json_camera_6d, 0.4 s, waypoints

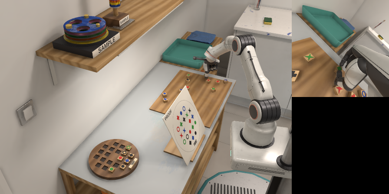R 451 -162 2170, 1 80 61, 24 -59 77, 9, tips 24 43 155, 25 84 157, 9 62 98, -14 58 87, -31 57 79. Base. Camera 1971, -2 -80 -60
{"arm": {"position": [0.451, -0.162, 2.170], "rotation": [-0.971, -0.133, 0.198, 0.238, -0.591, 0.771], "gripper": 0.009, "thumb": [0.024, 0.043, 0.155], "index": [0.025, 0.084, 0.157], "middle": [0.009, 0.062, 0.098], "ring": [-0.014, 0.058, 0.087], "little": [-0.031, 0.057, 0.079]}, "base": [0.000, 0.000, 0.000]}

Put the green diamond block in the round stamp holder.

{"arm": {"position": [0.451, -0.182, 2.155], "rotation": [-0.971, -0.132, 0.197, 0.237, -0.591, 0.771], "gripper": 0.006, "thumb": [0.025, 0.045, 0.154], "index": [0.025, 0.082, 0.156], "middle": [0.009, 0.062, 0.098], "ring": [-0.015, 0.058, 0.087], "little": [-0.030, 0.057, 0.078]}, "base": [0.000, 0.000, 0.000]}
